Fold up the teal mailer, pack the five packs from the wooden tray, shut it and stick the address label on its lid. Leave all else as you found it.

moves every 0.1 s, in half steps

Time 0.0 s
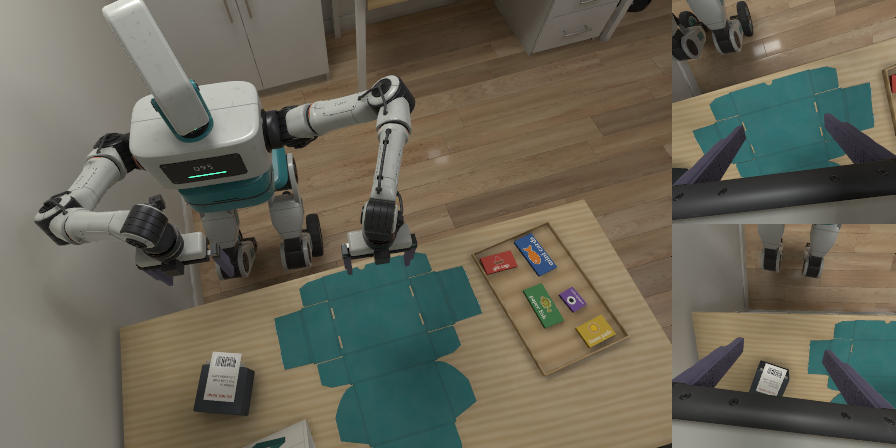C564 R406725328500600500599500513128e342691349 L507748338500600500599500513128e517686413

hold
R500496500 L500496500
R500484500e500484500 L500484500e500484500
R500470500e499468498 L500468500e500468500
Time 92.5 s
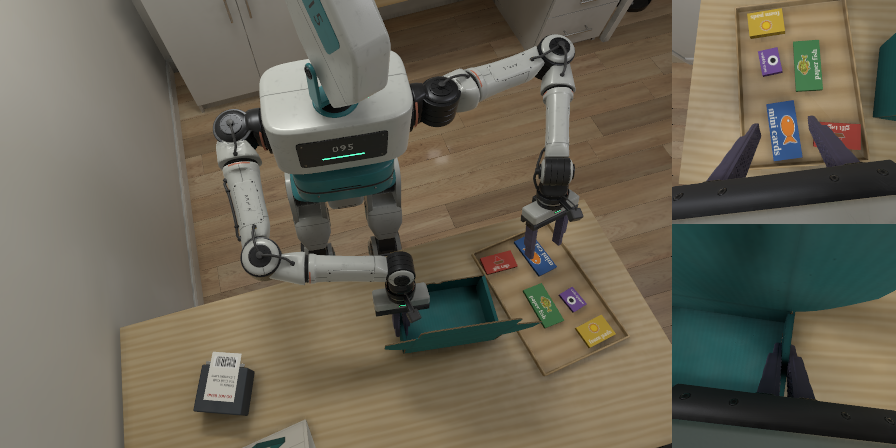C564 R521787306505594467401500487008e444715333 L619777359515594468409500458077e617702453

hold
hold
hold
L501532496
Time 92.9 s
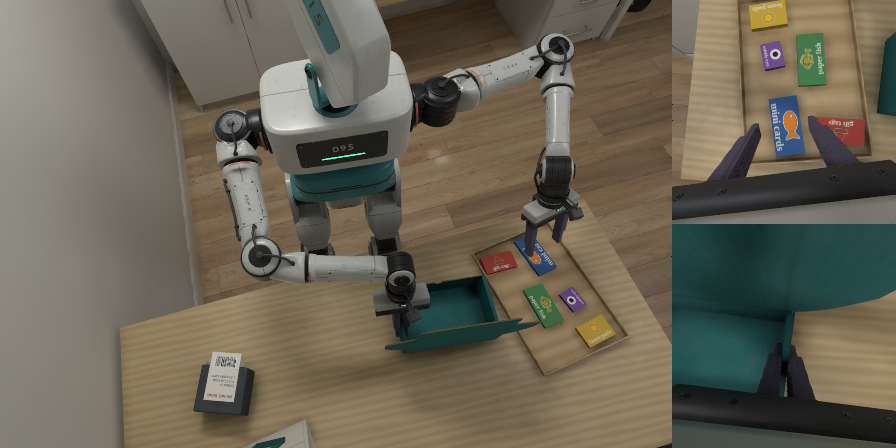C564 R521787306505594467401500487008e444715333 L620778359515594469409500457077e617701454

L500564494
L501566496
L499550498
L500528500
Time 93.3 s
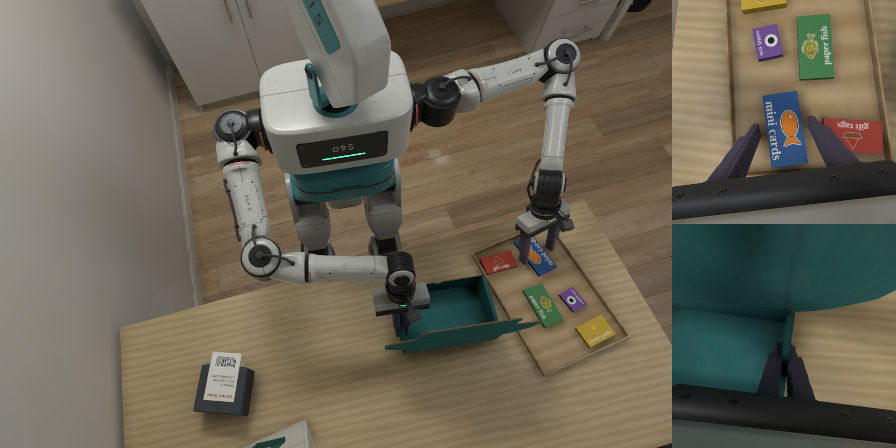C564 R521787306505594467401500487008e444715333 L619791358515594469409500457077e619701449

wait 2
L500500500500500500460
L500500500500500500460
L500500500500500500460
hold
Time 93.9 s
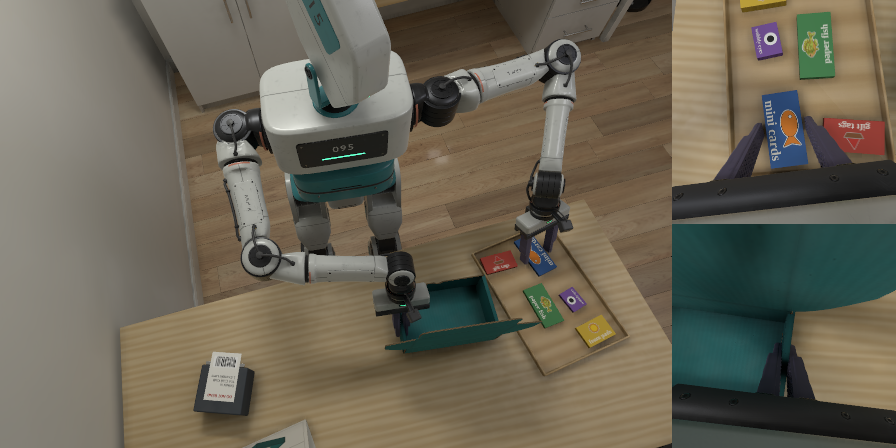C564 R521787306505594467401500487008e444715333 L619791358515594469409500457067e619701449

L500500500500500500460
L500500500500500500490
L500500500500500500490
L502500499500500500490
hold
L500500500
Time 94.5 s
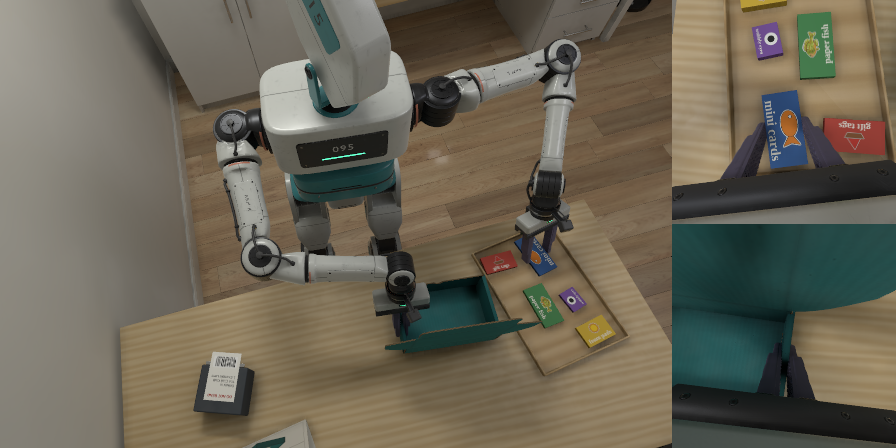C564 R521787306505594467401500487008e444715333 L619791358515594469409500458057e619701449

hold
hold
hold
L499456496
L491414493e492506524
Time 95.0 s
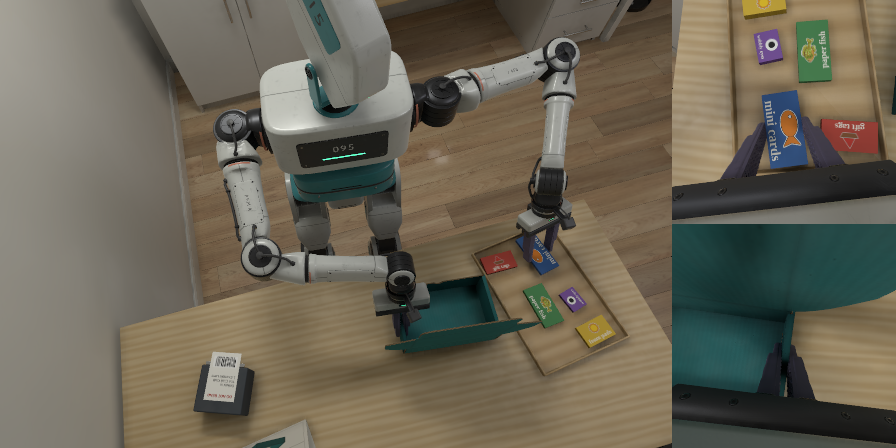C564 R521787306505594467401500487008e444715333 L619785358515594469410500457057e619700450

L468414478501504502500
L444434459501510502500
L427450446502512499500
L422458443500512500500
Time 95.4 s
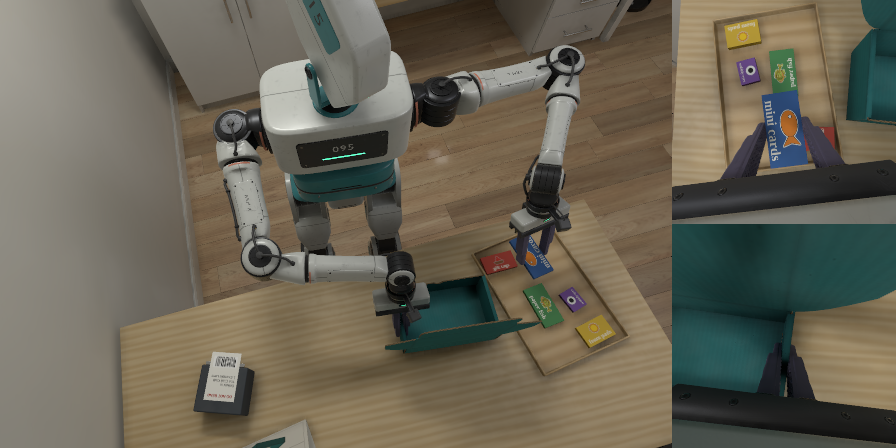C564 R521787306505594467401500487008e444715333 L606771349513594469407500464057e621701444

L419466442500512500500
L418472440500512500500
L416482439500514500500
L414492440499514503500
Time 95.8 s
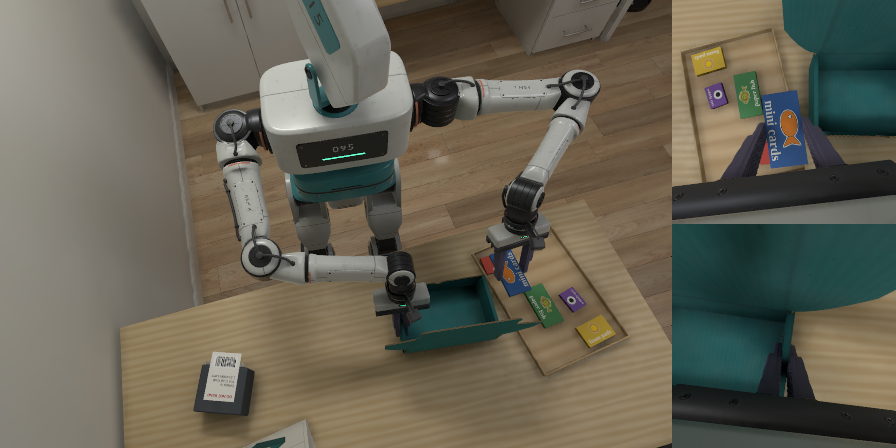C564 R521787306505594467401500487008e444715333 L588766336510594467404501473057e624700423

Re500502500 L414498440499514503500e492490396
L415498437498514501500
L415498437498514501500
L419506442500512500500
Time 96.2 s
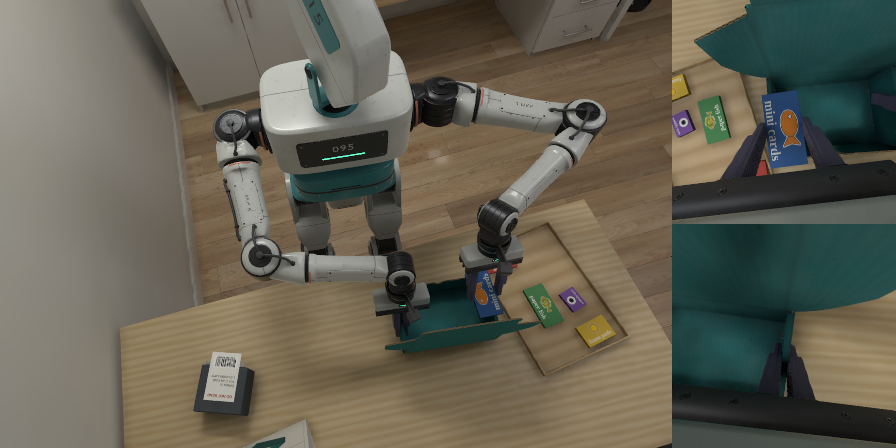C564 R521787306505594467401500487008e444715333 L570766322506594467401500483057e620699400

L437534455500510500500
L457566469498508501500
L479590484e485524471
L494596496
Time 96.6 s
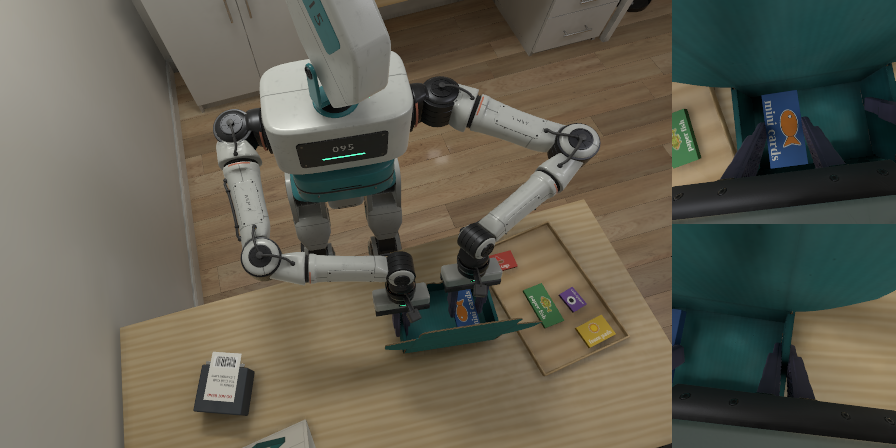C564 R521787306505594467401500487008e444715333 L562778316505594466401500487057e615702387

L503580501
L503558503
L503530501
hold
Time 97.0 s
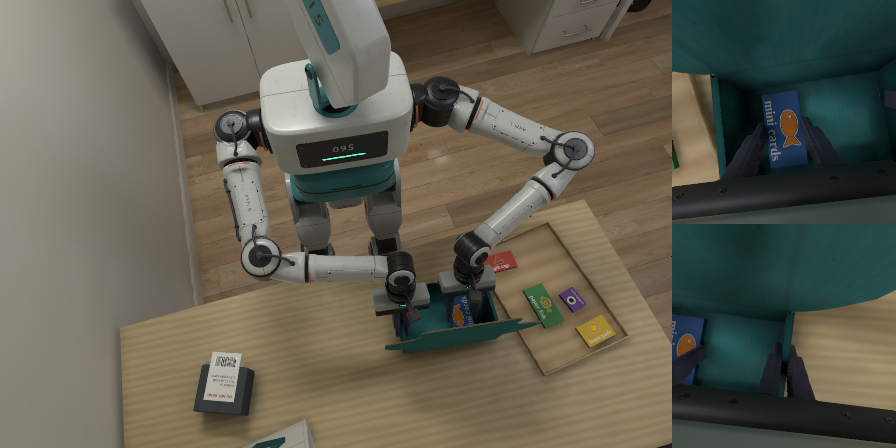C564 R521787306505594467401500487008e444715333 L562791317504594466401500487057e614707386

hold
L500500500
L500500500500500500516
hold
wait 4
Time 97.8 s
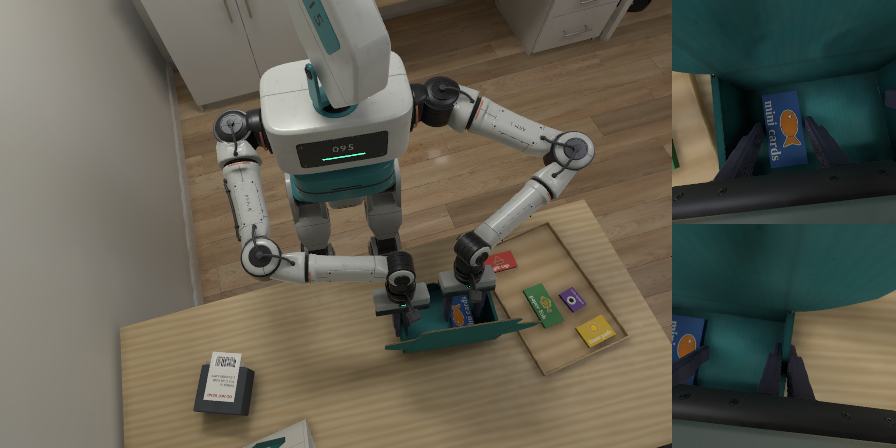C564 R521787306505594467401500487008e444715333 L562791317504594466401500487067e614707387

hold
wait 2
L500498500
L500494500
L499484498
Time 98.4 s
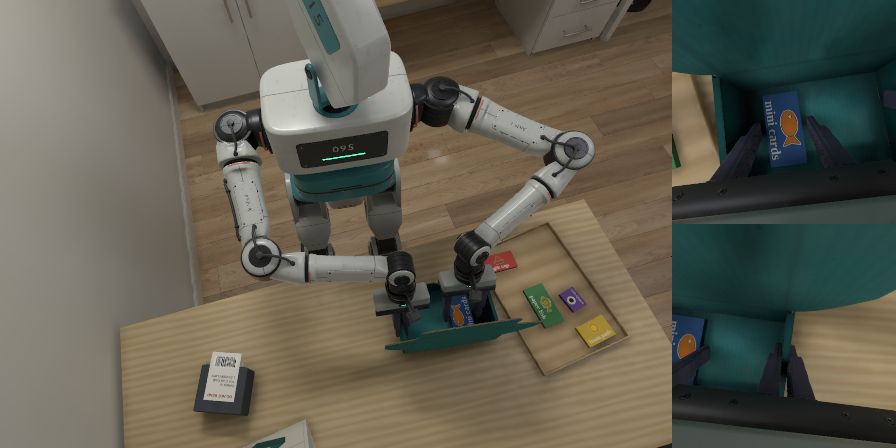C564 R521787306505594467401500487008e444715333 L562790317504594466401500487073e614707387

L500470500
L500436500
L504406499
L520402503502498499500
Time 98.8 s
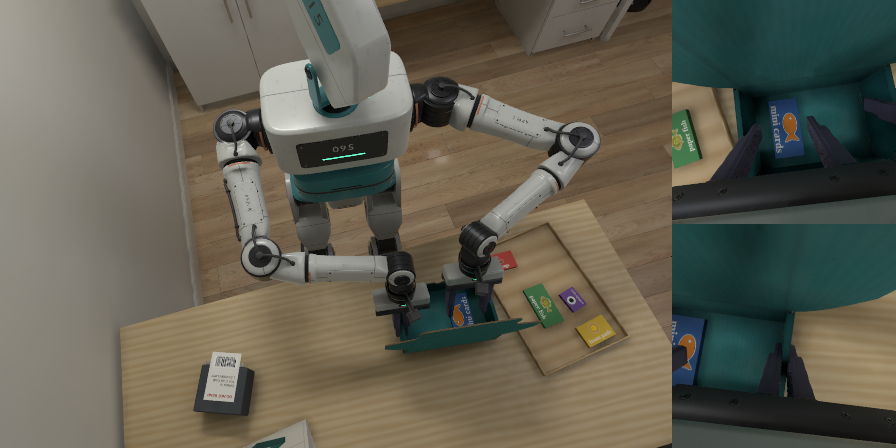C564 R521787306505594467401500487008e444715333 L563774317504594466401500487073e616703389

L542418510502496499500
L570452517500494500500e525480561
L595484521500492500500
L606500523500492500500
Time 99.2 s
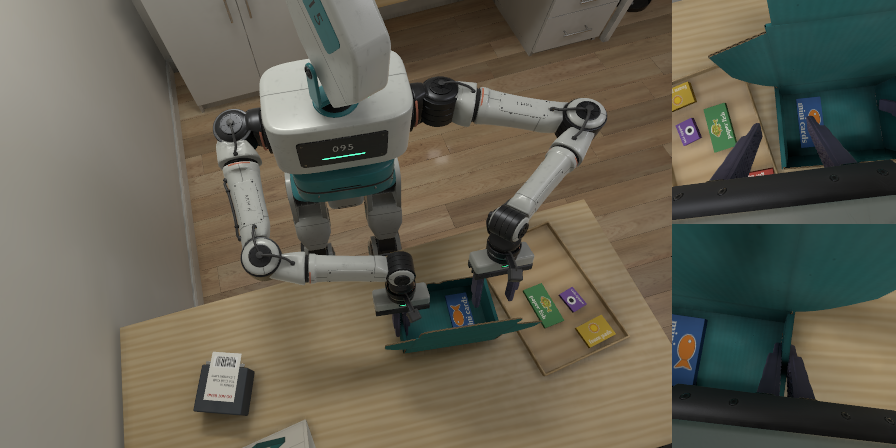C564 R521787306505594467401500487008e444715333 L580765321506594466402500482073e620698401

L609502524500492500500
L607502525500490500500
L606502523502490499500
L606508516502490499500
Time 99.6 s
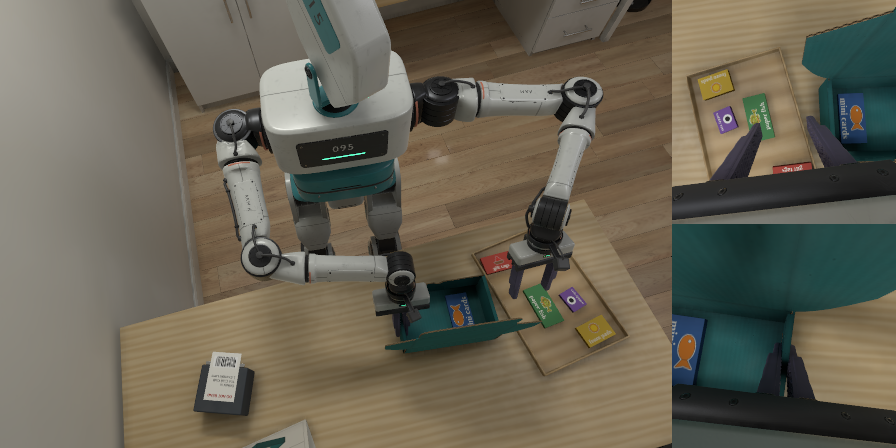C564 R521787306505594467401500487008e444715333 L600766325508594467403500476073e623700417

L599522508500488500500
L575550485499486498500
L546568464499486498500
L521550471
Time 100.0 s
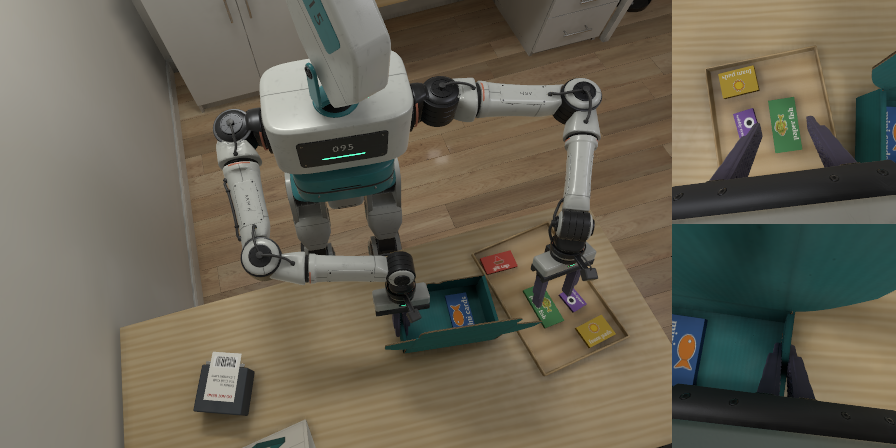C564 R521787306505594467401500487008e444715333 L617777322511594468406500467073e623701418

L507518489
hold
hold
L499500498500498500500
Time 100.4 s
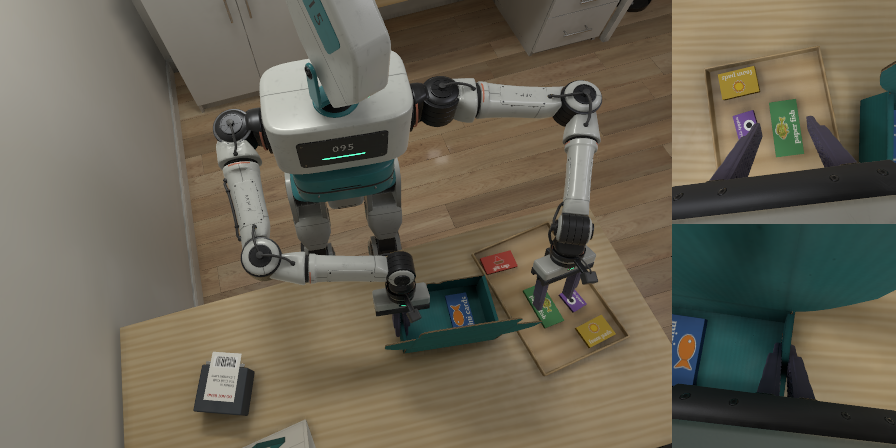C564 R521787306505594467401500487008e444715333 L618777322511594468406500467073e623702417

hold
L500518500
L498550501500502500500
L498566501
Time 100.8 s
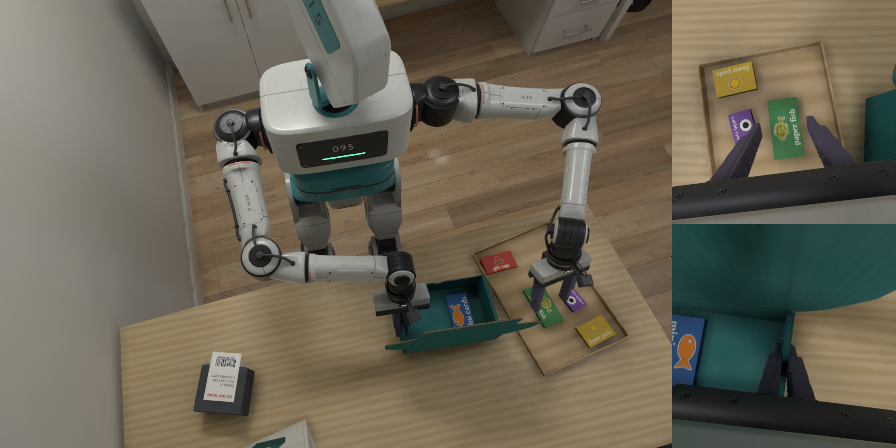C564 R521787306505594467401500487008e444715333 L617784322511594468406500466073e623703416

L498560501
L500540500e500502487
Le500496494
hold
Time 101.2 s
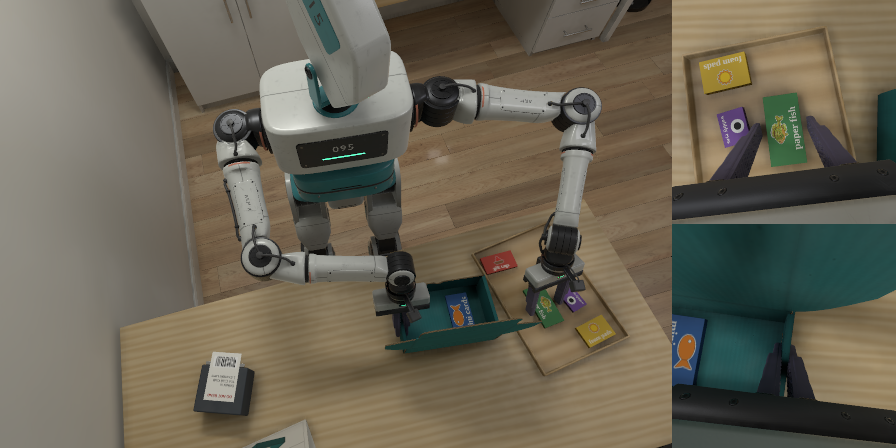C564 R521787306505594467401500487008e444715333 L617791322511594468406500466073e623703413

hold
hold
L500502500500500500460
L500502500500500500460
L500500500500500500460
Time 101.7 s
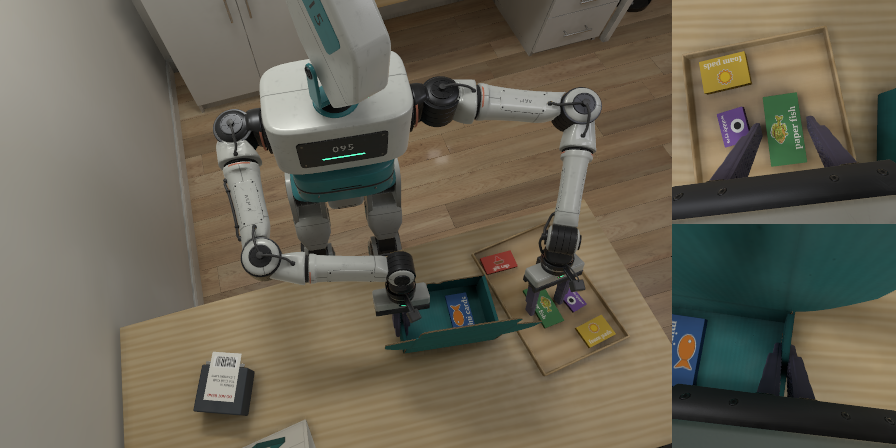C564 R521787306505594467401500487008e444715333 L617791322511594468406500466069e623703413

L500500500
L500500500500500500460
L500500500500500500490
L500500500500500500490
L500500500500500500490
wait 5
L500456500
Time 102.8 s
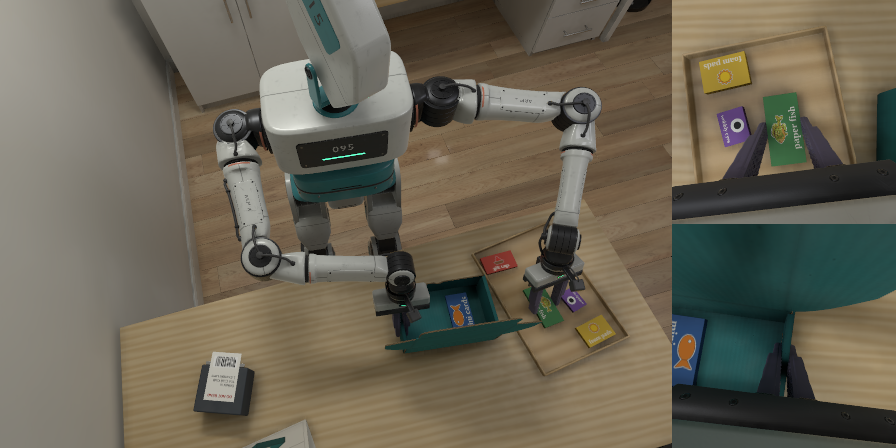C564 R521787306505594467401500487008e444715333 L617791322511594468406500466053e623703414

L498412505500502500500
L488396519500506500500
L475408530502510499500
L447432524502512499500
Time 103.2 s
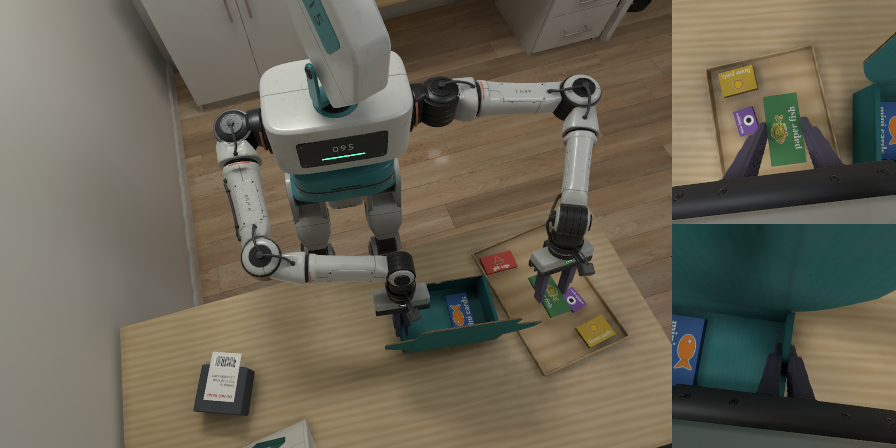C564 R521787306505594467401500487008e444715333 L614771326511594467405500470053e624701421

L419460506503512501500
L402482489501510502500
L395494481501510502500
Re500502500 L394500479500510500500e492490433
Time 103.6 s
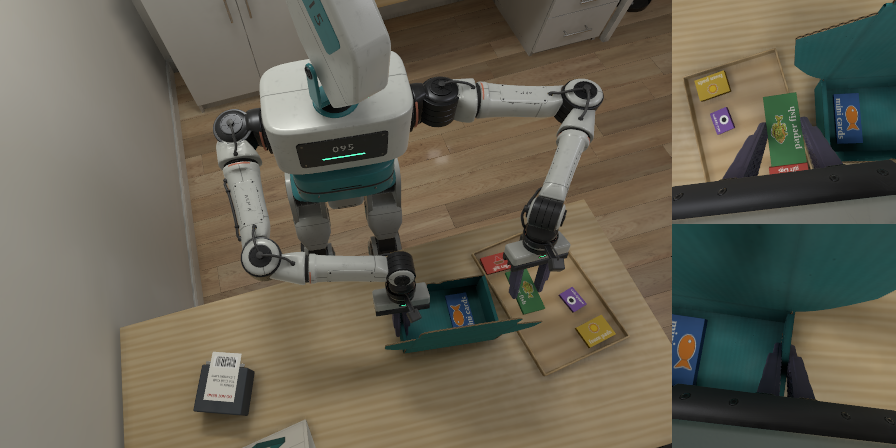C564 R521787306505594467401500487008e444715333 L598765325508594466403500477053e623700414

L394500479500508500500
L396498477500508500500
L396504478501508502500
L410524480501508502500
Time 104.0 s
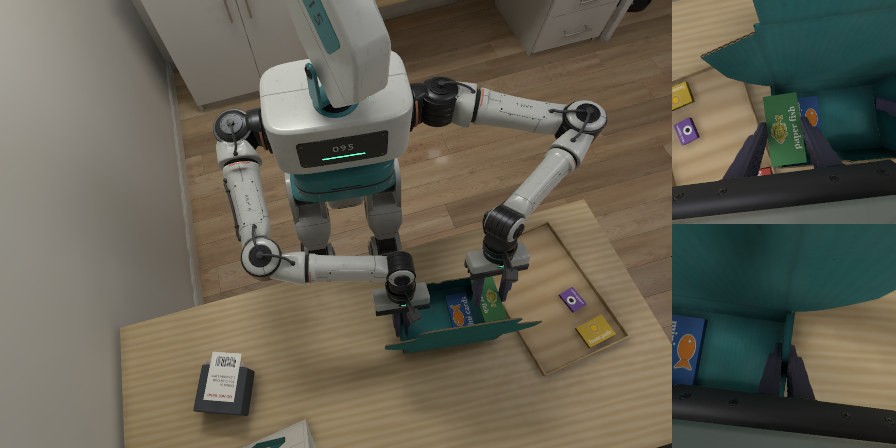C564 R521787306505594467401500487008e444715333 L572766320506594466401500484053e619698397

L428550484498506501500
L459576492498504501500e482520462
L487590498
L500580500
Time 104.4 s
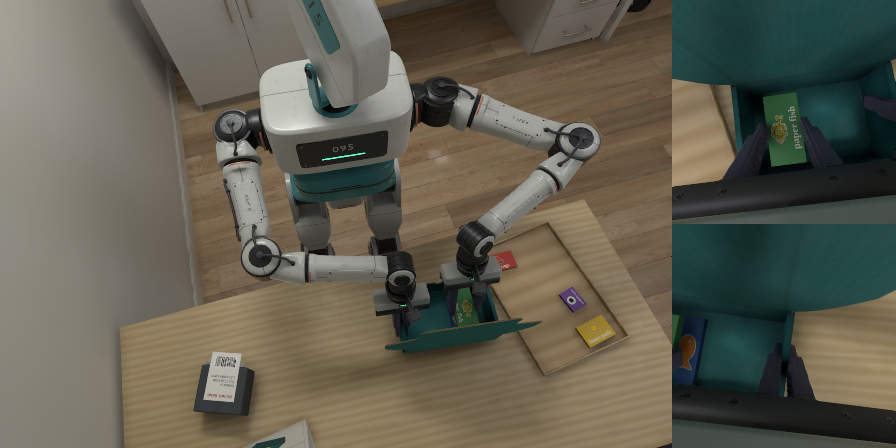C564 R521787306505594467401500487008e444715333 L562780317505594466401501487053e615703388

L502560499
L500530500
hold
hold
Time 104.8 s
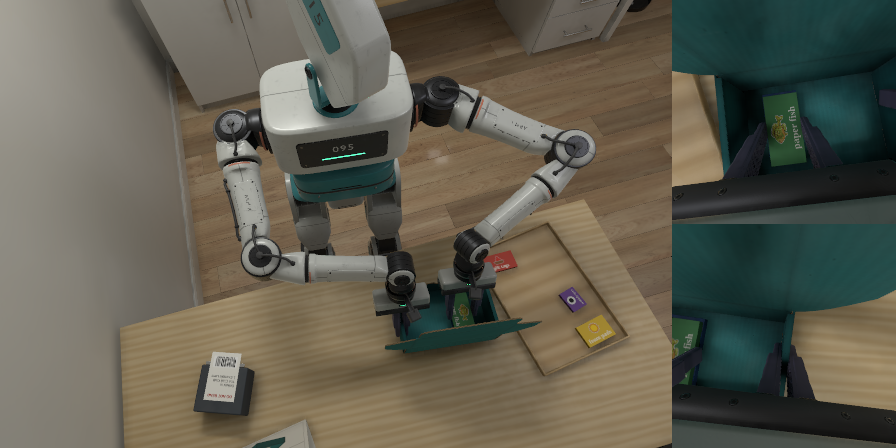C564 R521787306505594467401500487008e444715333 L562788317505594466401500487053e615706387

L502500499
hold
hold
L500500500500500500510
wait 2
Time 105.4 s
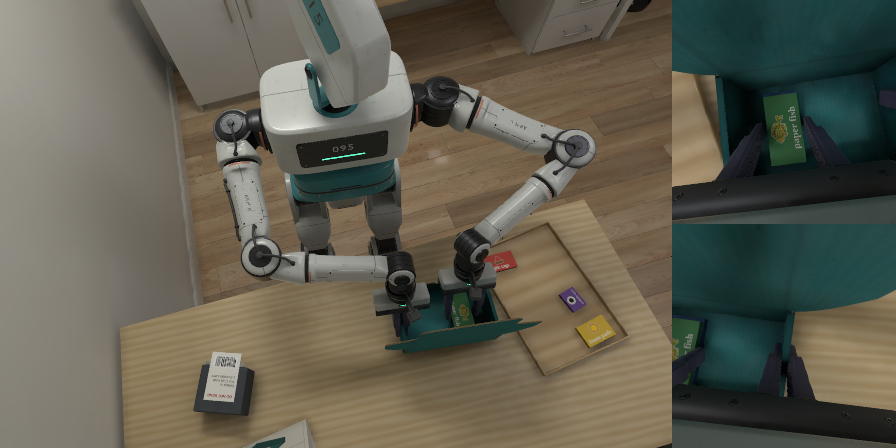C564 R521787306505594467401500487008e444715333 L562788317505594466401500487063e615706387

hold
hold
L500496500
L500488500
L500478500
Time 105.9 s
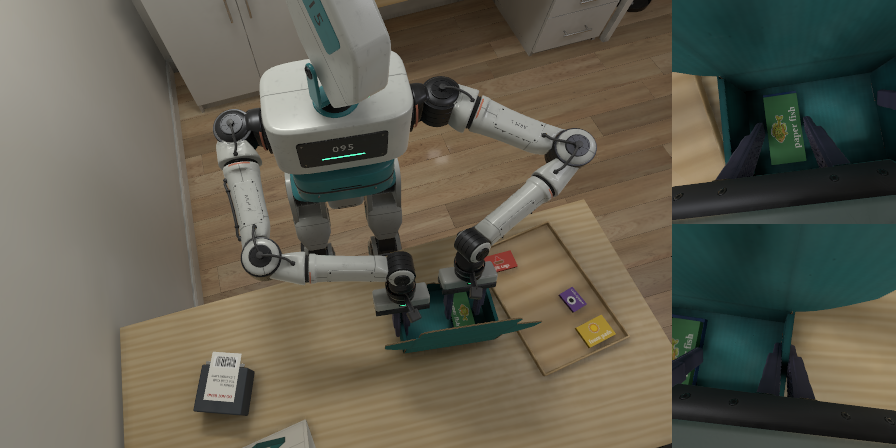C564 R521787306505594467401500487008e444715333 L562787317505594466401500487063e615706387

L502456499
L502424499
L504410505502504499500
Re498504501 L509418512502514499500e513466529
